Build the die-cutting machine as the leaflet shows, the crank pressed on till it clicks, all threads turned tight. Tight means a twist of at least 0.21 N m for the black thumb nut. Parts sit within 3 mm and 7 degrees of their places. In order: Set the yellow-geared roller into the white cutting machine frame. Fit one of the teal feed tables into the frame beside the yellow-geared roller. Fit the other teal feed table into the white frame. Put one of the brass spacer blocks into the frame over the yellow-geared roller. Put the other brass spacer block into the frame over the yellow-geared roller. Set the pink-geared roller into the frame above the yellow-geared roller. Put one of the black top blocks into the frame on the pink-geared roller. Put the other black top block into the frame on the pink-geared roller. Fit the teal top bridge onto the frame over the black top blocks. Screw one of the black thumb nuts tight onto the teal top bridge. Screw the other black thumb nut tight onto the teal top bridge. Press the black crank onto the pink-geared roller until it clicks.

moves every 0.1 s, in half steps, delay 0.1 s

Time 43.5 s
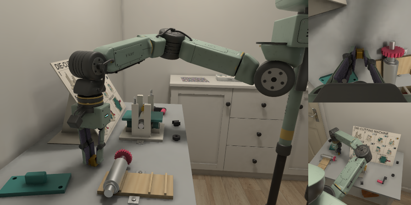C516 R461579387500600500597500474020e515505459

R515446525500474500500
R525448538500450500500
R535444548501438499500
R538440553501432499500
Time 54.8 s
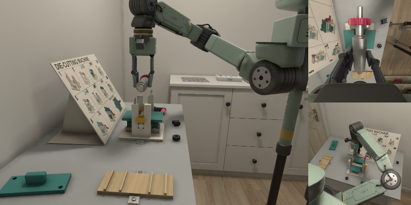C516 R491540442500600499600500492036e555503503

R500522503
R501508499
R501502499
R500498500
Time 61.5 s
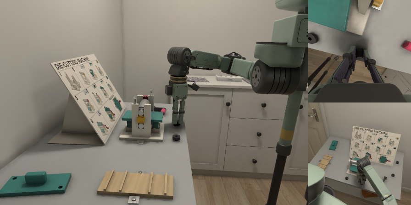C516 R524578461500600500478500597020e594530516

R500454500
R501428501e498440496
R500410500e504412493
R493398499e494418489
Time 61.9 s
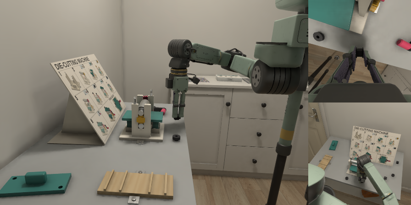C516 R524563461499600501478499597020e594517516

R481400497e478438488
R461404495499508499500e462438485
R443416492499518499500
R426428490500524500500
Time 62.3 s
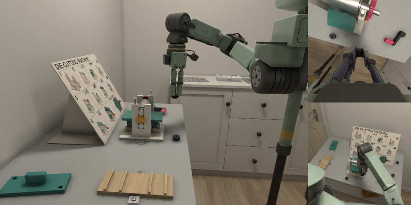C516 R518544460500600500482500598020e586503512

R413442489500526500500
R409468491500528500500
R410492489501530501500
R437526492501520501500
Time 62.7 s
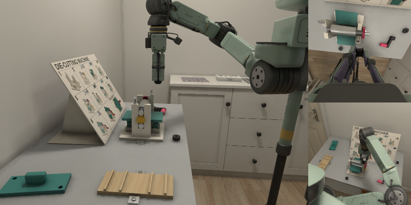C516 R499534458501600499502501600020e570495506

R470552497
R489550501
R497532500
R500518500e506502503
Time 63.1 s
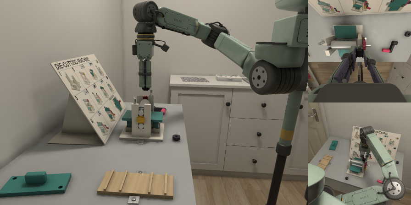C516 R492542458500600500508500600020e566499506

R500510500
hold
R500502500
hold
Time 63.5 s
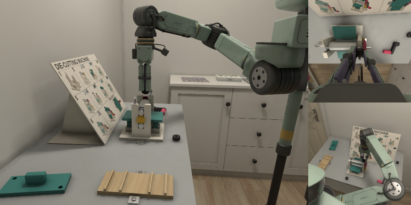C516 R492544458500600500508500600020e567498506

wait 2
R500506500
R500512500
R499516501
R499518501
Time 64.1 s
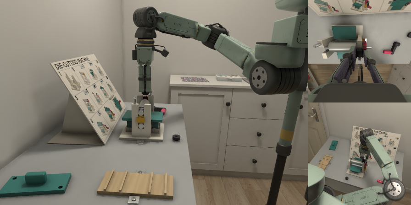C516 R492546458500600500508500600020e567499507

R500520500
R500520500
R500514500
R500510500
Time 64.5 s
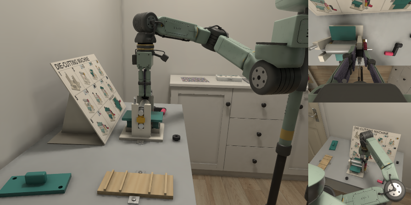C516 R492550458500600500508500600020e567501507

hold
hold
R500502500501500501510
R500502500500500500509
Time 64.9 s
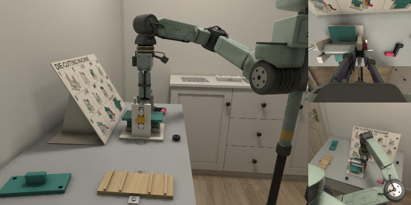C516 R492551458500600500508500600020e567501507

hold
hold
R500496500
R500480500
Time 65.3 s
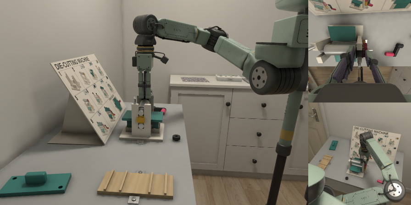C516 R492551458500600500508500600029e567502507

R500460500
R500448500
R500446500
R500458500
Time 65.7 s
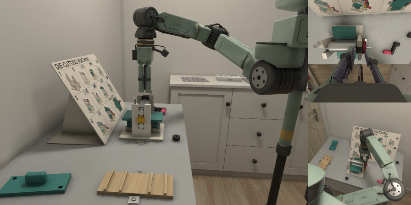C516 R492542458500600500508500600029e567497506

R500474500
R499486499
R499490499
hold
